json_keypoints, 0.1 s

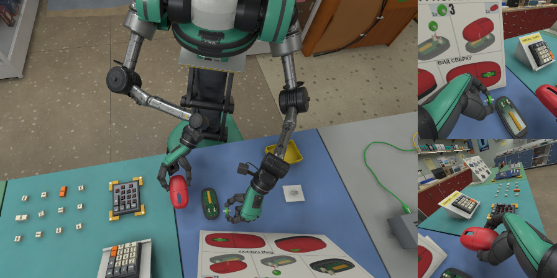R 574 -34 917, 71 27 -65, 35 -94 -1, 53, tips 15 13 124, 24 80 125, 6 81 125, -10 43 56, -22 42 51. L 631 144 910, 2 -56 -83, -98 -17 9, 10, tips 15 -30 124, 15 -65 125, 7 -45 63, -10 -43 55, -22 -42 51. Base. Camera 794 80 1670, -48 -4 -88, -15 99 3
{"right": {"points": [488.5, -66.7, 994.4, 561.2, -0.1, 916.9, 586.6, -68.1, 916.4], "thumb": [15.3, 12.8, 124.2], "index": [23.9, 80.1, 125.4], "middle": [6.0, 80.7, 125.4], "ring": [-10.2, 43.4, 55.6], "little": [-22.0, 42.0, 51.1]}, "left": {"points": [628.3, 210.4, 1009.8, 616.2, 141.1, 911.5, 645.2, 146.2, 908.8], "thumb": [15.1, -30.2, 124.3], "index": [15.0, -64.7, 125.0], "middle": [6.9, -44.8, 62.6], "ring": [-9.7, -43.2, 55.5], "little": [-22.0, -41.9, 50.7]}, "base": [0.0, 0.0, 0.000]}

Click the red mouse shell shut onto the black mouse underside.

{"right": {"points": [488.4, -66.7, 993.9, 563.6, -7.0, 916.4, 583.9, -61.3, 916.0], "thumb": [16.6, 41.9, 118.2], "index": [22.9, 64.9, 123.3], "middle": [6.5, 64.7, 121.4], "ring": [-10.5, 42.8, 55.7], "little": [-21.3, 41.1, 51.8]}, "left": {"points": [620.6, 191.5, 990.2, 620.5, 107.5, 904.0, 639.3, 113.2, 900.7], "thumb": [15.9, -42.1, 120.8], "index": [16.1, -54.7, 122.6], "middle": [6.8, -45.0, 63.3], "ring": [-9.8, -43.5, 55.4], "little": [-21.6, -41.9, 50.6]}, "base": [0.1, -0.1, 0.000]}
